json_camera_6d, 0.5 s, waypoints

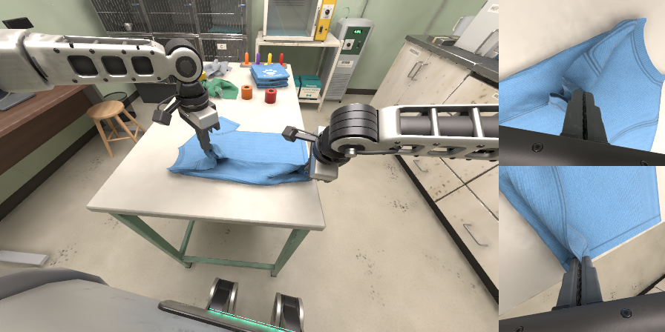R 165 2 455, 4 27 96, 19 -95 26, 2. L -123 -58 466, 0 66 75, -68 -55 48, 2. Base. Head 11 49. Camera 1236, 0 -66 -75
{"right": {"position": [0.165, 0.002, 0.455], "rotation": [-0.982, -0.169, 0.087, 0.187, -0.946, 0.263], "gripper": 0.002}, "left": {"position": [-0.123, -0.058, 0.466], "rotation": [-0.733, 0.509, -0.452, -0.681, -0.552, 0.482], "gripper": 0.002}, "base": [0.000, 0.000, 0.000], "head": [0.200, 0.849]}

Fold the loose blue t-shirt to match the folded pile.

{"right": {"position": [0.170, 0.010, 0.430], "rotation": [-0.989, -0.124, 0.083, 0.146, -0.919, 0.366], "gripper": 0.000}, "left": {"position": [-0.133, -0.059, 0.418], "rotation": [-0.891, 0.347, -0.293, -0.454, -0.693, 0.560], "gripper": 0.002}, "base": [0.000, 0.000, 0.000], "head": [0.200, 0.849]}
